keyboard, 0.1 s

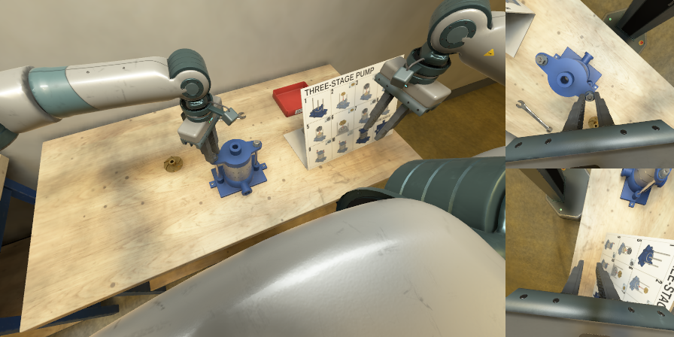R 328 430 370, 0 100 0, -46 0 89, 30. L -119 505 342, 0 100 0, -36 0 -93, 23. Base. Head -28 60. Camera 689, 0 86 50, 100 0 0

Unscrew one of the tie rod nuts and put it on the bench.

L> s1 e12
